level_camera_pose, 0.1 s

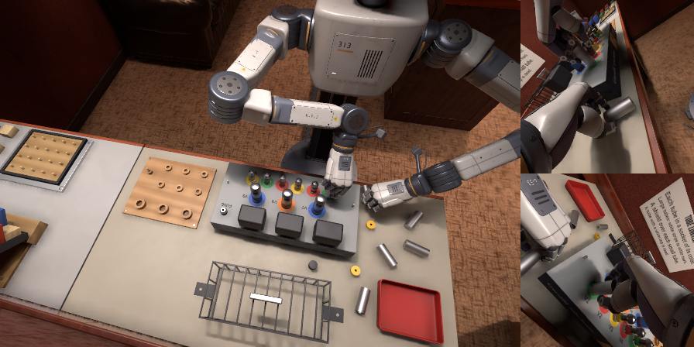R 185 753 351, -23 97 -3, 4 -2 -100, 17, tips 14 25 124, 15 69 125, 6 45 62, -10 43 56, -22 42 51. L 327 843 344, -17 99 -1, 98 17 7, 13, tips 15 -26 125, 15 -65 127, 6 -44 74, -10 -40 66, -21 -39 60. Base. Camera 854, -4 88 47, 100 4 0
R546688338477597497504498400017t500500500i500500500m500500500r500500500l500500500 L582711336483599499598517507013t500500500i500500500m500500500r500500500l500500500 B500500500

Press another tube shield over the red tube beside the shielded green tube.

R546689338477597497504498400028t500491500i500507500m500498507r501497505l500499503 L582711336483599499598517507000t500496498i501506497
